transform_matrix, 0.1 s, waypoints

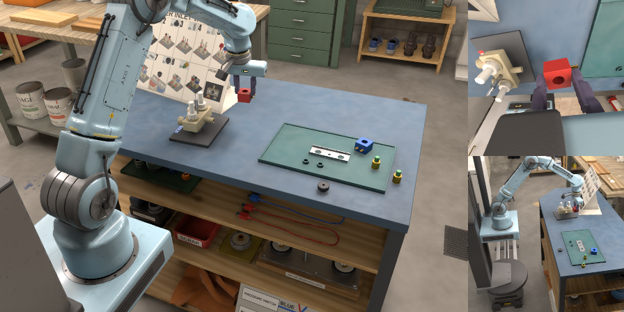R 608 -94 144, 1 0 -100, 15 -99 0, 35. Base. Camera -338 -541 675, 72 36 -59, 42 -90 -3
matrix: 0.989 0.149 0.009 0.608 0.149 -0.989 -0.003 -0.094 0.009 0.005 -1.000 0.144; gripper: 0.035
base: 0.000 0.000 0.000

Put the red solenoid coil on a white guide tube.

matrix: 0.992 0.129 0.009 0.595 0.129 -0.992 -0.004 0.033 0.008 0.005 -1.000 0.169; gripper: 0.000
